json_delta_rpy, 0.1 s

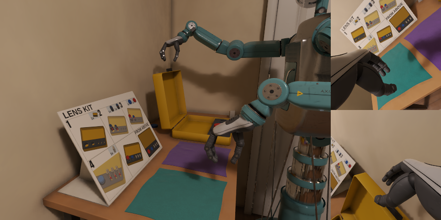R 687 -105 413, -4 36 -93, 92 37 11, 40, tips 15 19 124, 21 75 126, 4 74 126. L 339 422 132, 0 0 -100, -100 -5 0, 34, tips 15 -22 125, 21 -72 125, 4 -72 125. Base. Camera 318 983 407, 33 -91 -24, -94 -34 0

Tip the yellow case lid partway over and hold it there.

{}
